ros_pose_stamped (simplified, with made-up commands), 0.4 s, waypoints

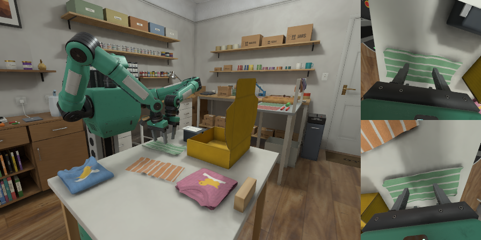R 458 34 60, -2 18 -98, -100 -8 0, 63. L 446 111 60, 1 -19 -98, 100 8 -1, 61. Base. Camera 1094 -590 401, -60 76 -25, 78 62 0
right_pose: {position: {x: 0.4583, y: 0.0335, z: 0.0601}, orientation: {x: -0.733, y: 0.674, z: 0.068, w: 0.062}}
right_gripper: {position: 0.0629}
left_pose: {position: {x: 0.4456, y: 0.1112, z: 0.0596}, orientation: {x: 0.675, y: 0.731, z: -0.068, w: 0.068}}
left_gripper: {position: 0.0610}
base: {forward: 0.0000, left: 0.0000, turn_left: 0.000}

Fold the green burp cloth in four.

right_pose: {position: {x: 0.4575, y: 0.0344, z: 0.0177}, orientation: {x: -0.733, y: 0.674, z: 0.068, w: 0.062}}
left_pose: {position: {x: 0.4468, y: 0.1102, z: 0.0174}, orientation: {x: 0.675, y: 0.731, z: -0.067, w: 0.068}}
base: {forward: -0.0001, left: 0.0001, turn_left: 0.000}
